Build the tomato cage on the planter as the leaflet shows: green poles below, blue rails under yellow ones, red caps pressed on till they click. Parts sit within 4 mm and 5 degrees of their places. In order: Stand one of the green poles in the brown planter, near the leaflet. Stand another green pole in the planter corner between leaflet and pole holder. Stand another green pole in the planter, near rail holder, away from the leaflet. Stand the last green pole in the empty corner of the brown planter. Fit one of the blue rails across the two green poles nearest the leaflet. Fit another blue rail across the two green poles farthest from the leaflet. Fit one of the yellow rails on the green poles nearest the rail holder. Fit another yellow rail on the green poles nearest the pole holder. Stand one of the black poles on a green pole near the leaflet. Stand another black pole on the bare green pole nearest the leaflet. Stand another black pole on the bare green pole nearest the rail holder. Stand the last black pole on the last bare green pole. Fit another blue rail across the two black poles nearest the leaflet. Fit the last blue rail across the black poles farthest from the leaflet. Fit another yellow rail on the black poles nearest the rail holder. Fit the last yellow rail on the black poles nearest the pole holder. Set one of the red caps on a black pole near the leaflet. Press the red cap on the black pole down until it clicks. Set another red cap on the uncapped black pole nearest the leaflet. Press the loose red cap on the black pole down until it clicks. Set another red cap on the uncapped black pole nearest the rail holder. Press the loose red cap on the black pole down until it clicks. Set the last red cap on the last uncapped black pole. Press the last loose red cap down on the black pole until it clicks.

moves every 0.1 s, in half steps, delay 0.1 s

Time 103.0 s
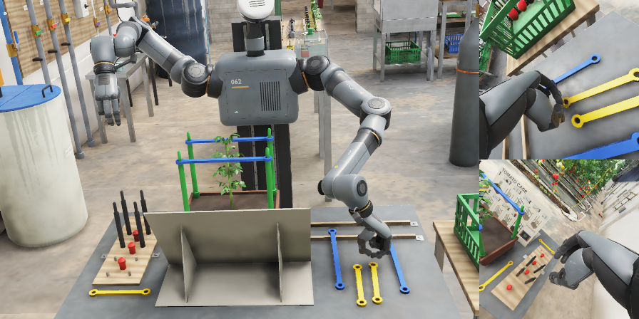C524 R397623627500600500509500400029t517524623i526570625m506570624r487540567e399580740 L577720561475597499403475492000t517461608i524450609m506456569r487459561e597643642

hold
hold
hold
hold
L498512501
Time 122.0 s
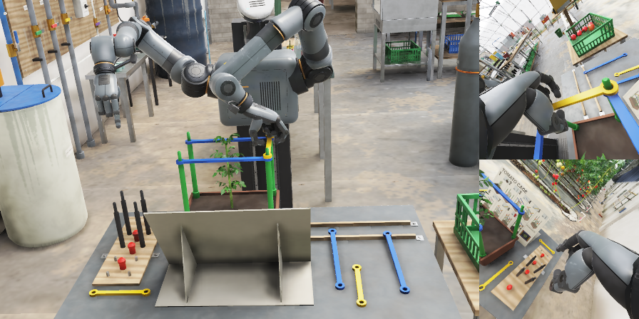C524 R397623627500600500509500400027t518525608i528593627m506544575r487540567e399580740 L512648611505600500402505482014t517475608i526432609m506456575r487459567e546562656

Rt501513495i498478501m500500497r500500497
Rt501516495i498474500m500500497r500500497
Ri499482498m500500497r500500497
Rt499491504i503528496m500500503r500500502
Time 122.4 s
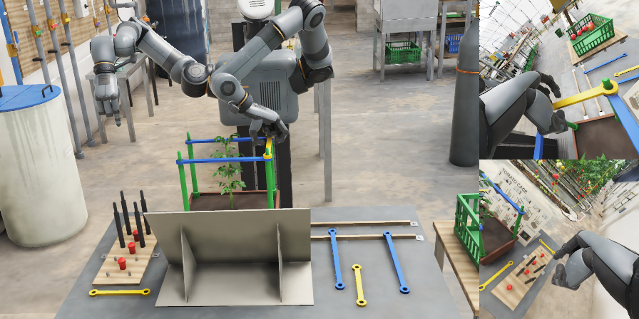C524 R397623627500600500509500400001t518537603i525566628m506544572r487540564e399580740 L512648611505600500402505482014t517475608i526432609m506456575r487459567e546562656

Rt499491505i504534497r500500503
Rt499498504
Rt499501501m500500501
Rt500504500i500501499
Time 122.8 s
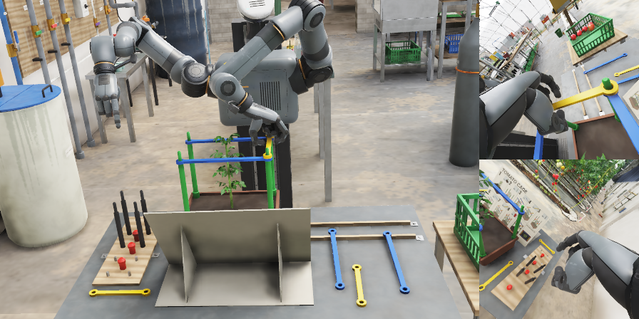C524 R397623627500600500509500400020t517533608i528594626m506544575r487540566e399580740 L512648611505600500402505482014t517475608i526432609m506456575r487459567e546562656

Rt500505500i500496500
Ri499495500
Rt500503500i500496500
Rt500498500i500495497
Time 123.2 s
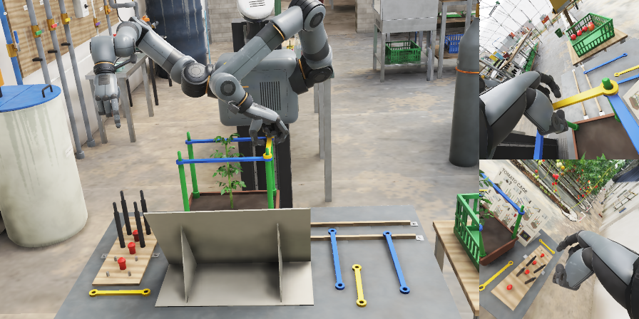C524 R397623627500600500509500400014t517538608i528591625m506544575r487540567e399580740 L512648611505600500402505482014t517475608i526432609m506456575r487459567e546562656

Rt500494500i500495495
Ri500495493
Rt500492500i500496493
Ri500496493
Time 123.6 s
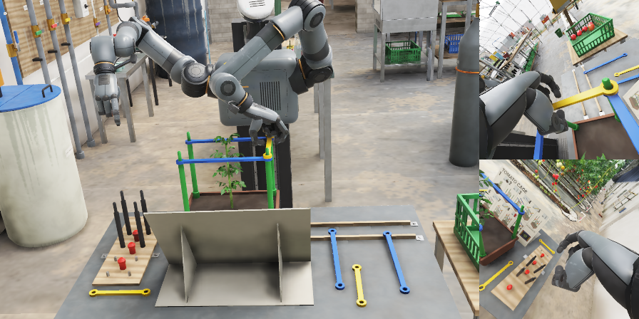C524 R397623627500600500509500400015t517533608i527584619m506544575r487540567e399580740 L512648611505600500402505482014t517475608i526432609m506456575r487459567e546562656

Ri500496493
Rt500495500i500496494 L500498500
Rt500495500i500495496
R503506503500496500500t500495500i500495498 L500490500500502500500
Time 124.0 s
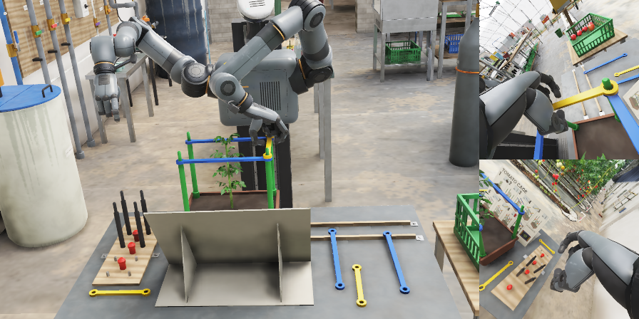C524 R397623627500600500509500400019t517526608i527579610m506544575r487540567e399580740 L512648611505600500402505482014t517475608i526432609m506456575r487459567e546562656

R508518506497486500500t500496500i500496499e491516508 L503470500500506500500
R514528507494476499500t500497500i499495500e488524510 L507462496500516500500
R515530509493474498500i499495500e489520509 L515470493498528501500
R513532510493474498500i499495500 L525480487498534501500
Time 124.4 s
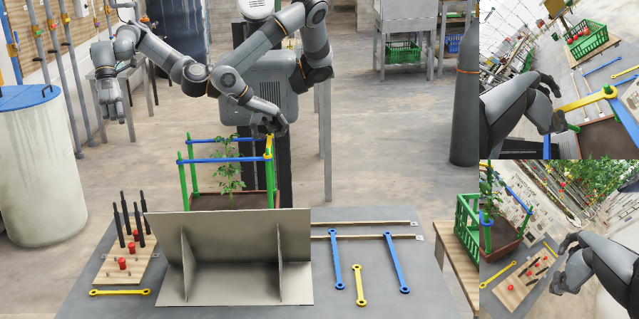C524 R398628628500600498522498402021t517521608i526573609m506544575r487540567e398583741 L513642610505600499401505490014t517475608i526432609m506456575r487459567e549560658

R515532509493472498500i499495500 L530486483501538502500
R515534509493472498500i499495500 L533492483501540502500
R515534509495472497500i499495500 L534494482500540500500e546488519
R515534509495472497500i499495500 L533494483500538500500
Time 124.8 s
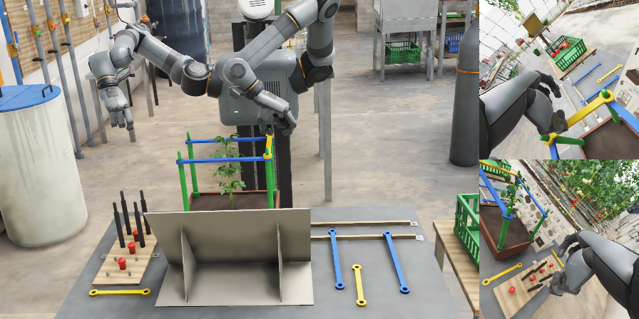C524 R401635630502600493541492409018t517521608i526566609m506544575r487540567e396586743 L519640606503600498402503519014t517475608i526432609m506456575r487459567e558556661

R513532510495474497500i499495500 L532494482500540500500
R513532510495474497500i499495500 L533496480500540500500
R515534509495472497500i499495500 L534498482501538502500
R514534507496472495500i499495500 L533498483501538502500e573516504
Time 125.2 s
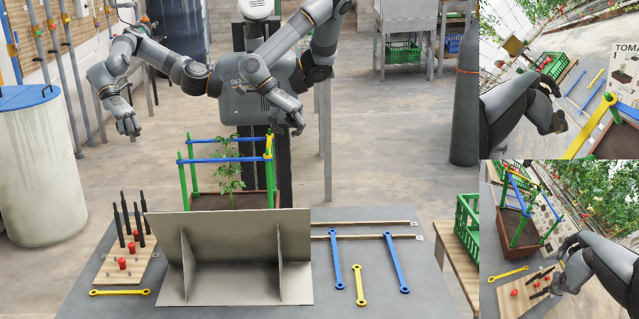C524 R405643632506599490558488420015t517521608i525560609m506544575r487540567e394589742 L526639602503600498412503547014t517475608i526432609m506456575r487459567e569555664

R514534507496472495500i499495500 L532498482500540500500e578524503
R515534509496472495500i499495500 L533498480500540500500e571522511
R513532510495472494500i499495500 L533500480501540502500e576530510
R512532508495472494500t501505499i500496497m500500499 L532498482500540503500e580538509
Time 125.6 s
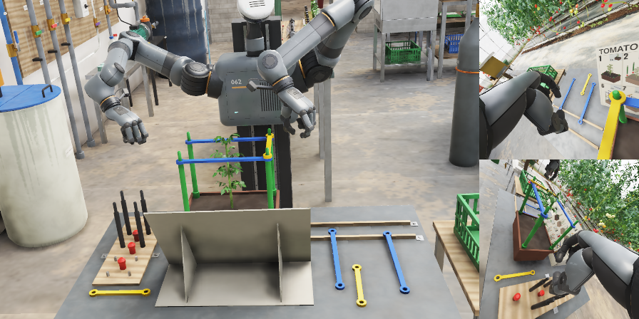C524 R408650633512599488574483434012t517521608i525554609m506544575r487540567e391592739 L533638598502600498430502572014t517475608i526432609m506456575r487459567e585559666

R512534508496474495500t501513497i499490493m500500497r500500497 L534500482498538501500
R512534508496474495500t500503500i500499500m500499500r500500501 L534500482500538500500
R512534508496472495500t499504501m500500501r500500501 L532500482503540500500e562542519
R512534508498472494500t499502502 L532498482501540502500e562550519
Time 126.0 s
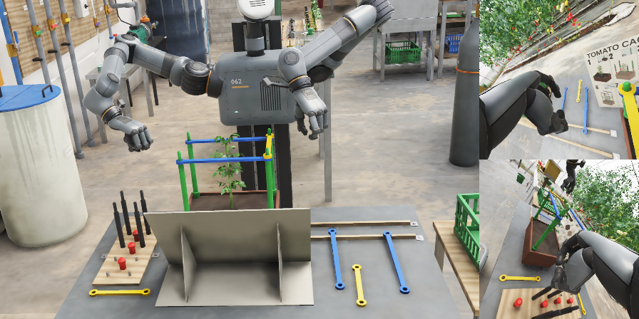C524 R411658635518598488585478452001t518528607i524548606m506544574r487540566e388594735 L541638594500600498454502589014t517475608i526432609m506456575r487459567e601567669

R515536509498474494500i500501501 L533500480500538500500e555546522
R518542509498478494500t500505500 L533502480500538500500e544538526
R521554513497486497500t500507499 L532500482500540500500
R526564515499492498500t500507499 L532500482500540500500e538538524
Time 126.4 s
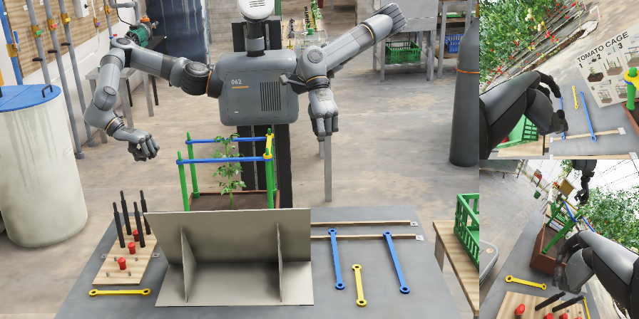C524 R414667637524597490591474468000t517532608i524550609m506544575r487540567e386596729 L548638589500600499483501598014t517475608i526432609m506456575r487459567e612576673

R530572517t500506499 L534500482500540500500e532538520
R531574519t500505500 L536500481502540499500
R531574519t500504500 L533500480502540499500
R530576517t501501499i500499499 L526498484500532500500
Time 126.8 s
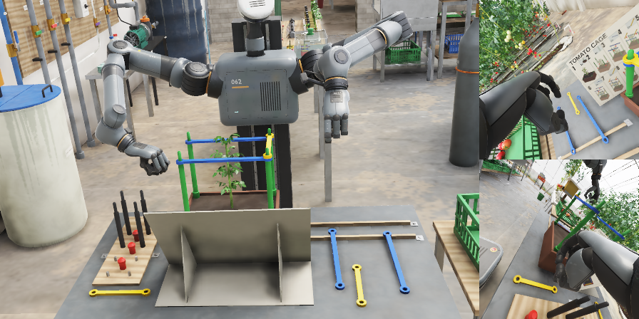C524 R421683641525596491592474471000t517539608i524551609m506544575r487540567e384597724 L555638585500600500513500599014t517475608i526432609m506456575r487459567e619584678

R528576518t501502499i500497499m500500498r500500498 L516500492500518500500
R528576518m500500497r500500497 L506500498500508500500
R527576517m500500497r500500497 L500500500
R526572515m500500497r500500497
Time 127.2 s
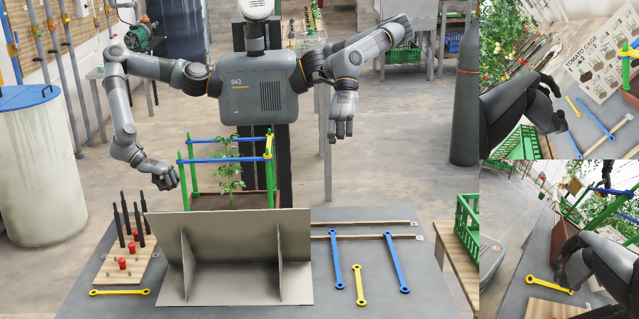C524 R427700644525596491592474471000t517539608i524550609m506544573r487540565e382600718 L558638584500600500526500597014t517475608i526432609m506456575r487459567e621586679

R523566512m500500497
R516558510r500501498
R511552507
R507544505m500500499
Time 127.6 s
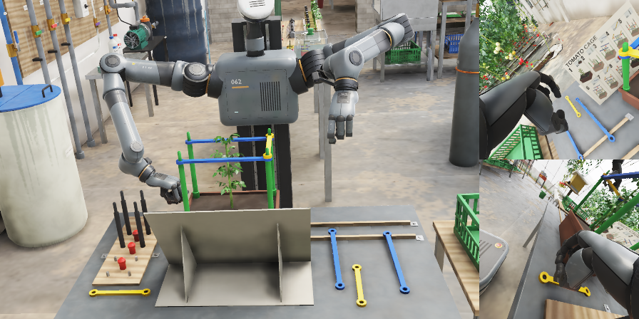C524 R432714647525596490592474471000t517539608i524550609m506544570r487541562e380606709 L558638584500600500525500597014t517475608i526432609m506456575r487459567e621586679

R503536503
R500524500
hold
hold
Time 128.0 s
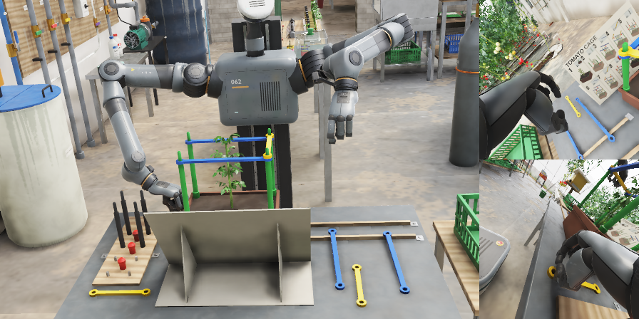C524 R432721647525596490592474471000t517539608i524550609m506544569r487541562e380611706 L558638584500600500525500597014t517475608i526432609m506456575r487459567e621586679

Ri500499499
Rt500502499
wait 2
R498514501
R498526501501500502500
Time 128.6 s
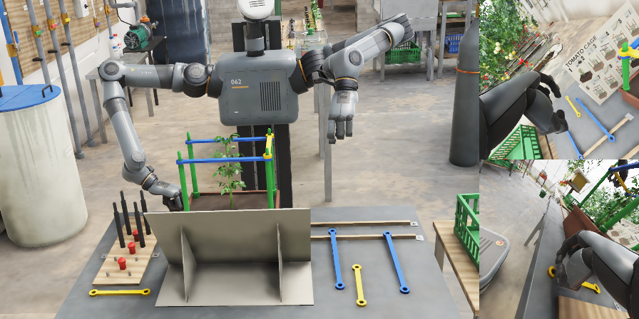C524 R432721647525596490592474471000t517539608i524550609m506544569r487541562e380611706 L558638584500600500525500597014t517475608i526432609m506456575r487459567e621586679

R498522501
R501512502
R508508509t502507497i500492495
R515508519t503513493i499486490m500500499r500500499
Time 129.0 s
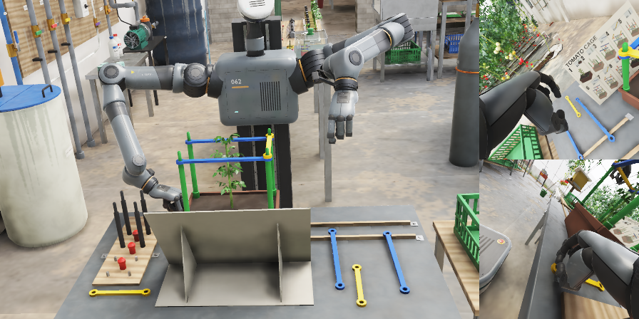C524 R432724647524597491592475471000t517540606i524551609m506544569r487541562e379613704 L558638584500600500525500597014t517475608i526432609m506456575r487459567e621586679

R520508528t504515491i499484488m500500497r500500497
R525506534
R523506531t505514492m500500497r500501497
R518500524t505510496i499490493
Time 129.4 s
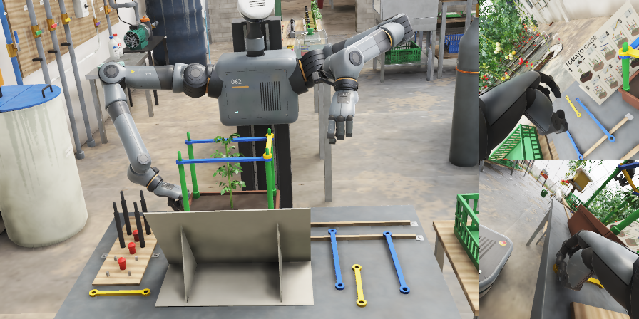C524 R436725652524597491592475471000t514544604i524547607m506544566r487541559e379613706 L558639584500600500525500597014t517475608i526432609m506456575r487459567e621586679

R510488515i499491494
R504476505t505508497i499492494
R500480500t505507498i500494496m500500501r500500501
R500492500t504506498m500500502
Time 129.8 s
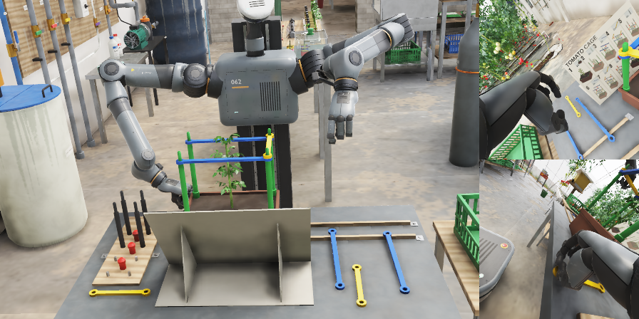C524 R438722655524597491592475471000t514543605i524547607m506544565r487542558e379610708 L558639584500600500525500597014t517475608i526432609m506456575r487459567e621586679

Rt504508497i499493495r500499502
Rt504507497i499493495
Ri499494496m500500501
Rt504505497i500495496m500500501r500500501
Rt503503498i500497497m500500497r500501497
Rt503502499i500498498m500500497r500501497
Rt503501500i500499499
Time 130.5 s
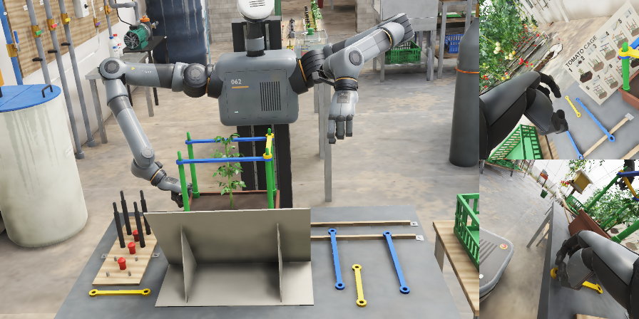C524 R438721655524597491592474471000t515543606i524549608m506544567r487542559e380610709 L558638584500600500525500597014t517475608i526432609m506456575r487459567e621586679

Rt502498501i500501500m500501497r500501498
R500498500i500501500m500501499r500501499
R500492500500500503500t502494501i501505501m500500502r500499502
R502484499501500504500t501488502i501513501m500498507r500497506
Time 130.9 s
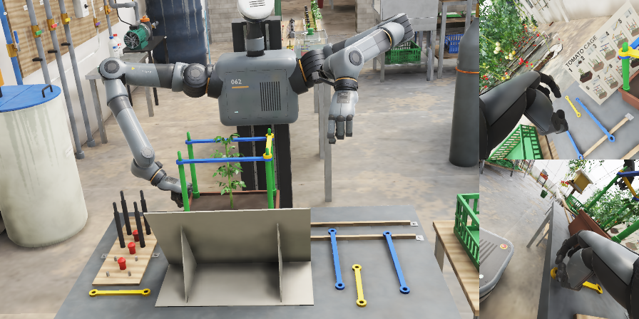C524 R438721655524597491592475471000t515541606i524551609m506545563r486543556e380610709 L558638584500600500525500597014t517475608i526432609m506456575r487459567e621586679

R499480496504500507500t501483502i502518501m500499507r500499507
R500478490503498510500i501514500m500499508r500499508
R496482483502498512500t501493500m500501506
R494488477503498513500t500498499i500502500
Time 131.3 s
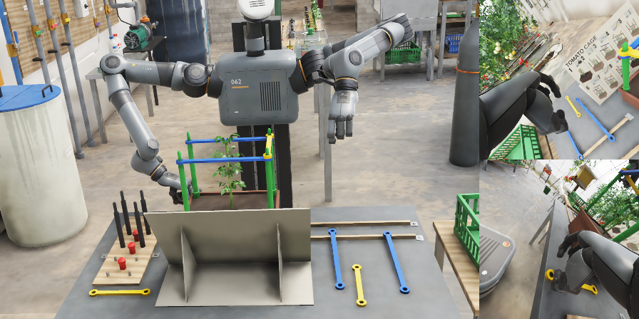C524 R438717654518598493594481471015t516525609i526568609m506543572r487541565e380607711 L558638584500600500525500597014t517475608i526432609m506456575r487459567e621586679

R493494472506498513500t500500499
R493498469504498515500i500499500m500500501
R493502469503498513500
R494506474503500513500t501501500
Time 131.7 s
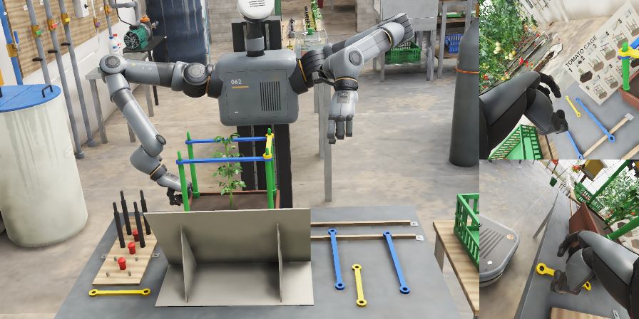C524 R436716648508600496596491472016t517524608i526569609m506544575r487540566e380607710 L558638584500600500525500597014t517475608i526432609m506456575r487459567e621586679

R498514481503500513500
R501518489502498509500i500499500
R502520493501498504500
R500518497500500503500
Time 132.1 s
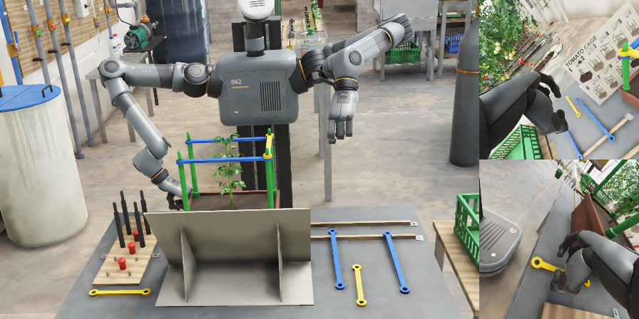C524 R435718644501600498596499473015t517525608i526568609m506544575r487540566e380609705 L558638584500600500525500597014t517475608i526432609m506456575r487459567e621586679

R501516502
R501512502
R502508499
hold
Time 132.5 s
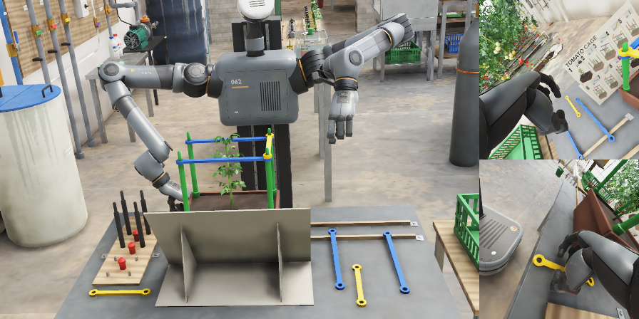C524 R436722644500600498596500472014t517525608i526567609m506544575r487540566e380612703 L558638584500600500525500597014t517475608i526432609m506456575r487459567e621586679

hold
hold
hold
R500512503
R500524503
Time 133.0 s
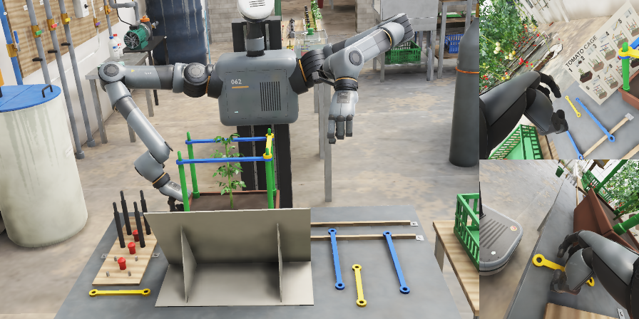C524 R436722643500600498596500472014t517525608i526567609m506544575r487540566e380612703 L558638584500600500525500597014t517475608i526432609m506456575r487459567e621586679

R498526501
R497520500
R500512500
hold
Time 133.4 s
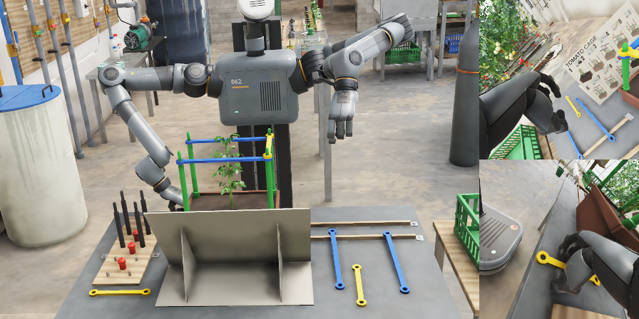C524 R436726644500600498596500473014t517525607i526567608m506544575r487540566e380614701 L558638584500600500525500597014t517475608i526432609m506456575r487459567e621586679

Ri500501501
hold
Rt500502501i500499501
R498508501t500504501i500496501
R498506501
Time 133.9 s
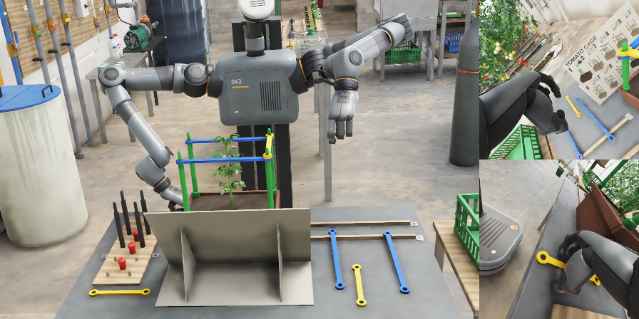C524 R436726644500600498596500473014t518525607i526567608m506544575r487540566e380615701 L558638584500600500525500597014t517475608i526432609m506456575r487459567e621586679

Rt500504501i500496501
Ri500496501
R498506501i500496501
Rt500502500i500496500
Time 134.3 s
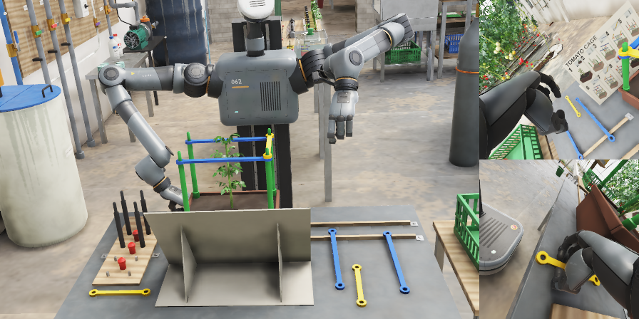C524 R436726644500600498596500472007t518529607i525562609m506544575r487540566e380614701 L558638584500600500525500597014t517475608i526432609m506456575r487459567e621586679

Rt500503500i500495500
hold
Rt500503501i500498501
Rt500502499i500497499m500500499r500500499
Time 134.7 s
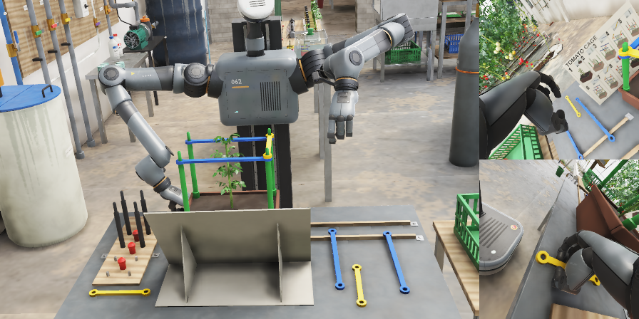C524 R436726644500600498596500472004t518531607i525558608m506544575r487540566e380614701 L558638584500600500525500597014t517475608i526432609m506456575r487459567e621586679

R498500501t501508497i500493496m500500497r500500497
R498494501t501512495i499489493
R499482498m500500497r500500497
R500476500t502513495i499487493m500500497r500500497
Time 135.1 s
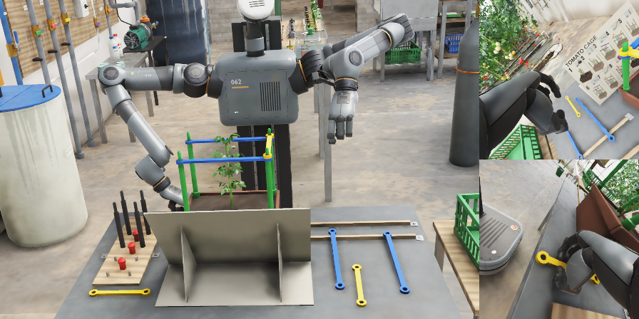C524 R436725644500600498596500472002t517532607i525557608m506544572r487540564e379614702 L558639584500600500525500597014t517475608i526432609m506456575r487459567e621586679

R500484500m500500497
R500494500m500500497r500500497
Ri499487492m500500497r500500497
hold
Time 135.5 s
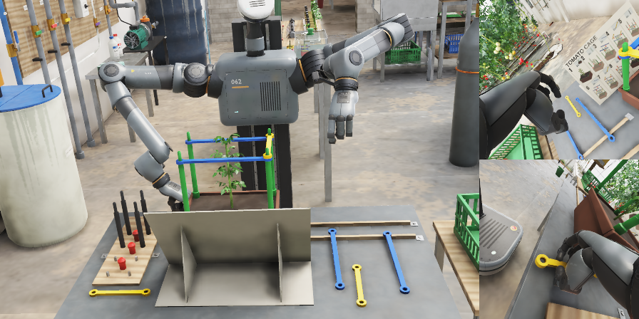C524 R436722644500600498596500472000t516534606i525557609m506544569r487541560e380612703 L558638584500600500525500597014t517475608i526432609m506456575r487459567e621586679

R500496500m500500497r500501498
R498482501
R498462501502500499500m500500497r500501498
R496442501500502497500
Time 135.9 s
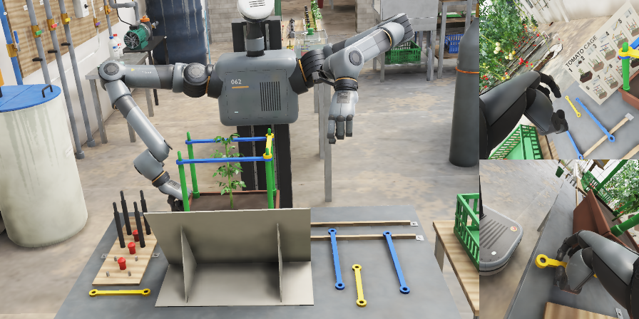C524 R435720644500600498596500472000t516534606i525557609m506544566r487541558e380611704 L558638584500600500525500597014t517475608i526432609m506456575r487459567e621586679

R493426501500502497500
R491412502
R491404502502500496500
R491398502
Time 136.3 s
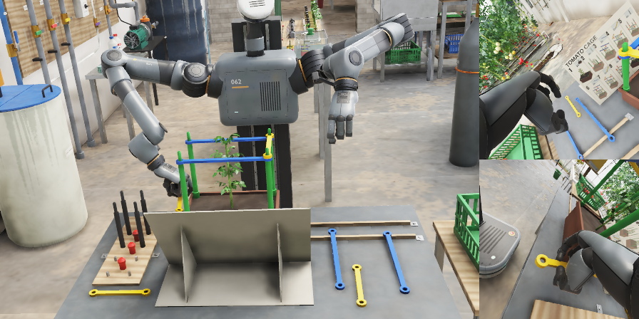C524 R434702644501600498596498471000t516534606i525557609m506544564r487542557e381603713 L558638584500600500525500597014t517475608i526432609m506456575r487459567e621586679

R490398500502500496500
R490396500502500496500
R492398499502502496500
R493398495502502496500
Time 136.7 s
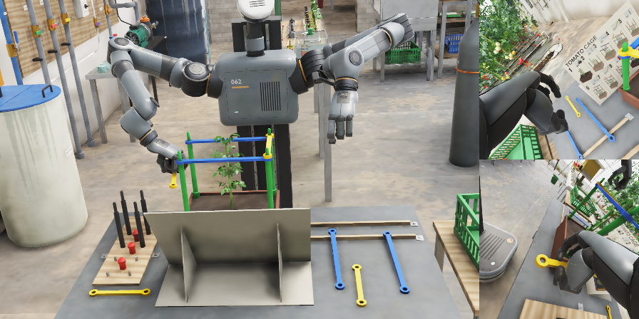C524 R432680645504600499596496471000t516534606i525557609m506544564r487542557e385595725 L558638584500600500525500597014t517475608i526432609m506456575r487459567e621586679

R498398491e507500528
R503398485503500497500
R506398479502500496500t505511495i499487491m500501499r500501500
R514404470502500496500
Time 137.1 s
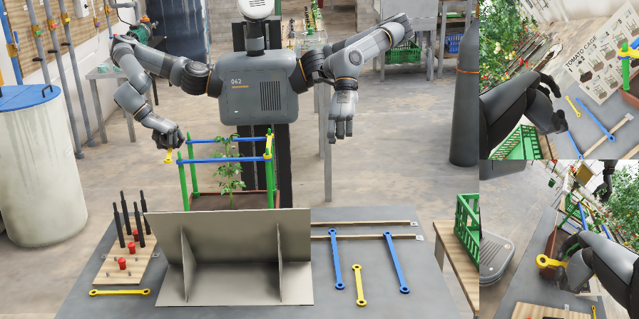C524 R432657643506600500595495470000t516534606i525557609m506544564r487542557e387593731 L558638584500600500525500597014t517475608i526432609m506456575r487459567e621585679

R522410461502502496500
R535420451503502497500
R543432442503500497500
R549444434502500496500
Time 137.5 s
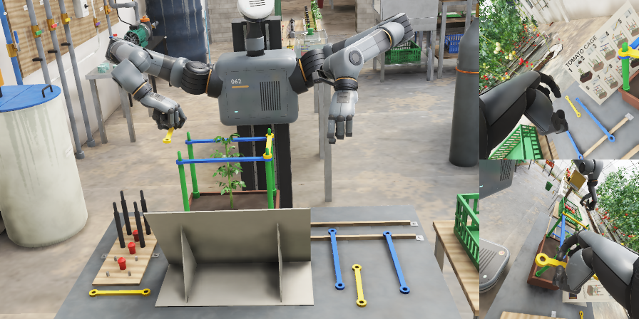C524 R438638634508600501595493470001t517533607i525557609m506545563r486543557e385594724 L558638584500600500525500597014t517475608i526432609m506456575r487459567e621585679

R552458431
R547484441
R534512456499502498500
R518530478
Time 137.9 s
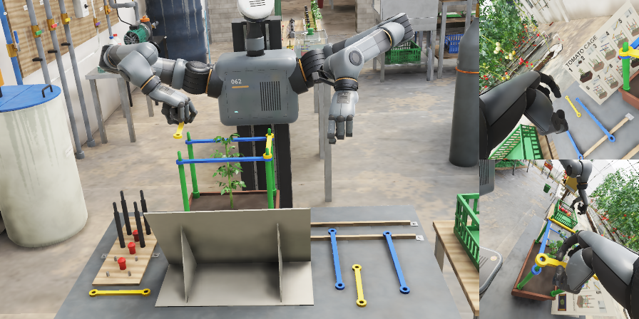C524 R449632620510599502595491469001t517533606i525557609m506545563r486543557e383596705 L558639583500600500525500597014t517475608i526432609m506456575r487459567e621585679

R505536493
R498524501499500498500
R498508501
hold
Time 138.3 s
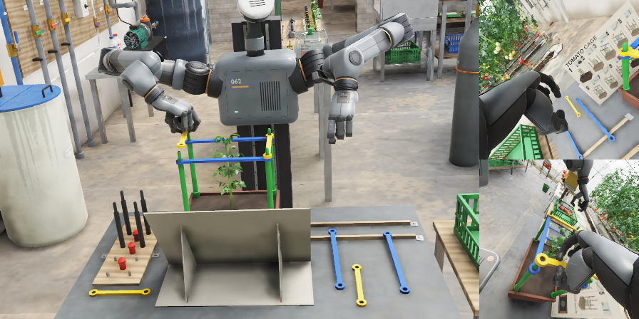C524 R450637618511599502594490469001t517533606i525557609m506545563r486543557e383598702 L558638584500600500525500597014t517475608i526432609m506456575r487459567e621585679

hold
hold
R500504500502508496500
R500508500505512493500
R498508501503508495500
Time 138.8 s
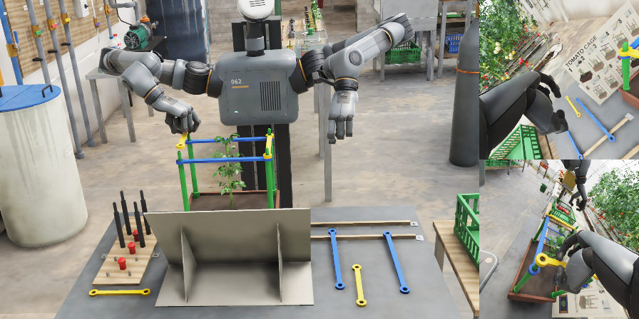C524 R450638618513599502593489465001t517533606i525557609m506545563r486543557e383598703 L558639584500600500525500597014t517475608i526432609m506456575r487459567e621585679

hold
R500500500
hold
hold
R500502500502502499500t504511496i499486490
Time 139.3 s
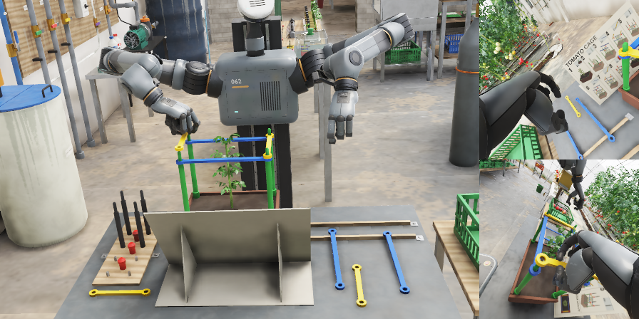C524 R450639618515599503592487463001t517533606i525557609m506545563r486543557e383598704 L558639584500600500525500597014t517475608i526432609m506456575r487459567e621585679

R500506500502502496500
R500510500500500497500
R500512500
R500512500
